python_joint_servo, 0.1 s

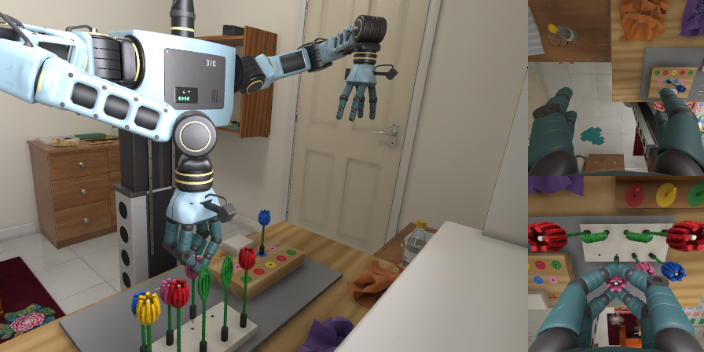R joints 91 60 -111 113 -98 71 -36, 424 -242 167, 0 0 -100, 1 -100 0, 0, tips 19 -4 131, 19 7 131, -19 5 131, -19 -5 131. L joints 135 67 -118 108 -70 98 -52, 428 314 405, 0 0 -100, 0 -100 0, 112, tips 19 66 131, 19 -66 131, -19 -66 131, -19 66 131. Torso joints 786. Base. Camera 825 -554 465, -61 74 -27, 76 65 7
right.servo_j([1.595, 1.048, -1.938, 1.977, -1.704, 1.242, -0.627])
right.gripper.move(0.000)
right.move_thumb(0.019, -0.004, 0.131)
right.move_index(0.019, 0.007, 0.131)
right.move_middle(-0.019, 0.005, 0.131)
right.move_ring(-0.019, -0.005, 0.131)
left.servo_j([2.349, 1.167, -2.066, 1.884, -1.228, 1.705, -0.904])
left.gripper.move(0.112)
left.move_thumb(0.019, 0.066, 0.131)
left.move_index(0.019, -0.066, 0.131)
left.move_middle(-0.019, -0.066, 0.131)
left.move_ring(-0.019, 0.066, 0.131)
torso.move(0.786)
base.move(0.000, 0.000, 0.000)

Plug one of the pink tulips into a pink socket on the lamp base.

right.servo_j([1.620, 0.990, -1.903, 2.001, -1.672, 1.290, -0.555])
right.move_thumb(0.019, 0.011, 0.123)
right.move_index(0.019, -0.015, 0.118)
right.move_middle(-0.019, -0.017, 0.118)
right.move_ring(-0.019, 0.018, 0.118)
left.servo_j([2.348, 1.166, -2.066, 1.882, -1.229, 1.704, -0.906])
